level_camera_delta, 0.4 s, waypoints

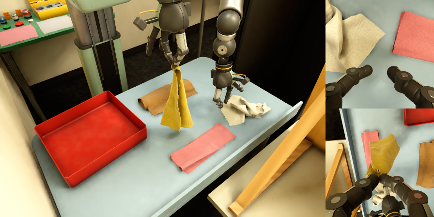R 23 330 521, 6 99 -8, -59 10 80, 0, tips 0 -10 146, 23 86 141, 0 7 148, -23 86 141. L 234 621 658, 12 98 -17, -69 -4 -72, 20, tips 0 20 145, 23 -103 129, 0 -18 147, -23 -103 129. Base. Camera 714, -1 70 71, 100 2 0

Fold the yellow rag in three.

R500500500t500507498i500500500m500490496r500499500 L500500500500500500501t500501500i500500500m500500500r500500500 B500500500
